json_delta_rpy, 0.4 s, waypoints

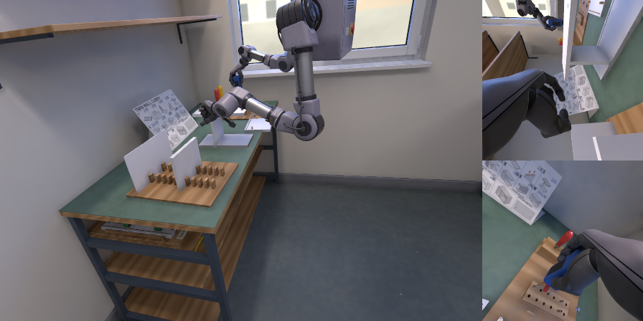R 670 -419 1033, -1 -1 -100, 97 24 -1, 35, tips 15 20 124, 22 69 126, 5 70 126, -13 68 122, -31 63 109. L 479 245 1025, 80 20 -57, -38 90 -21, 6, tips 16 -31 108, 22 -62 110, 5 -43 74, -11 -40 66, -27 -38 59. Base. Camera -272 1140 1417, 47 -75 -47, -87 -48 -11

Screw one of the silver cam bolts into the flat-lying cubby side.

{"right": {"position": {"x": 0.4, "y": 0.0, "z": 26.0}, "rotation": {"roll": 0.0, "pitch": -0.1, "yaw": -0.1}, "grip": 0.21, "thumb": {"thumb_x": 3.4, "thumb_y": 40.8, "thumb_z": -15.9}, "index": {"index_x": -1.9, "index_y": -22.9, "index_z": -8.1}, "middle": {"middle_x": 0.0, "middle_y": -12.8, "middle_z": -4.3}, "ring": {"ring_x": 0.1, "ring_y": -6.5, "ring_z": -1.8}, "little": {"little_x": -0.5, "little_y": 0.3, "little_z": 0.0}}, "left": {"position": {"x": 0.3, "y": -0.1, "z": 0.1}, "thumb": {"thumb_x": 0.1, "thumb_y": 0.6, "thumb_z": 0.0}, "index": {"index_x": 0.1, "index_y": -0.1, "index_z": 0.3}, "middle": {"middle_x": 0.0, "middle_y": 0.0, "middle_z": 0.1}, "ring": {"ring_x": 0.0, "ring_y": 0.1, "ring_z": -0.3}, "little": {"little_x": 0.0, "little_y": 0.0, "little_z": 0.1}}, "base": {"forward": 0.1, "left": -0.1, "turn_left": 0.0}}
